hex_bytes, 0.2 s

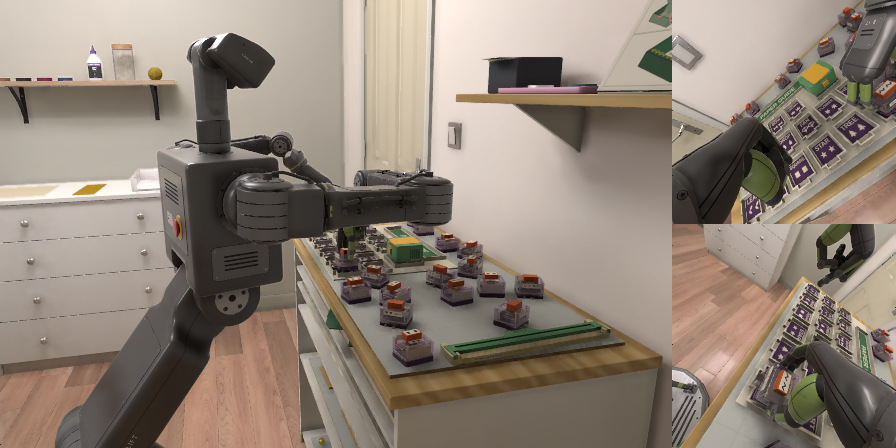R 22 418 1325, -9 99 -14, -24 12 96, 53, tips 15 12 124, 24 80 126, 7 80 125, -10 43 56, -22 42 51. L -54 339 1528, 0 100 0, -99 0 -14, 0, tips 21 -44 81, 17 -48 125, 6 -44 74, -10 -40 66, -23 -39 60. Base. Camera 1339, 0 24 97, 100 1 0

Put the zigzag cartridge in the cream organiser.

7E28118257DB7E18009AB800800800800800800800800800800800800800800800800800800800800800FFF800800800800800800800800800800800800800800800800800800
